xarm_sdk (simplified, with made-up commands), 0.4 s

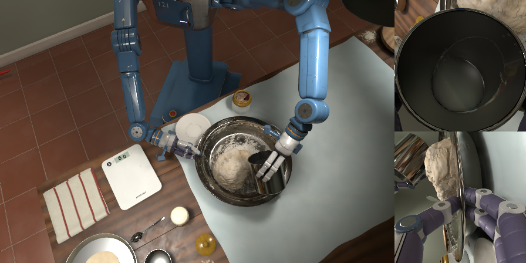R 643 230 52, 4 97 -25, 5 -25 -97, 0, tips 0 -7 145, 12 8 146, -12 6 146. L 666 482 154, 55 -29 -78, -77 20 -61, 94, tips 0 57 145, 12 -54 146, -12 -54 147. Camera 984 389 997, -41 -17 -90, -29 95 -5
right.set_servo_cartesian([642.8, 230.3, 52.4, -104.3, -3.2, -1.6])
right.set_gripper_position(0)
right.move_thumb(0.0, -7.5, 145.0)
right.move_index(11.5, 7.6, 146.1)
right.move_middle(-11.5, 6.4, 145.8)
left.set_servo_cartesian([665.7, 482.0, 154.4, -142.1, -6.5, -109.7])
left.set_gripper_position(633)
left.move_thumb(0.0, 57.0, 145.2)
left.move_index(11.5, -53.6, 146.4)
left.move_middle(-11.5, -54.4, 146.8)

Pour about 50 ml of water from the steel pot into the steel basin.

right.set_servo_cartesian([642.8, 229.3, 51.3, -104.4, -3.3, -1.6])
right.set_gripper_position(1)
right.move_thumb(0.0, 16.1, 131.4)
right.move_index(11.5, -14.3, 133.2)
right.move_middle(-11.5, -11.3, 136.5)
left.set_servo_cartesian([665.6, 481.7, 155.4, -142.0, -6.4, -109.7])
left.set_gripper_position(533)
left.move_thumb(0.0, 24.6, 142.8)
left.move_index(11.5, -28.2, 144.7)
left.move_middle(-11.5, -29.9, 145.9)
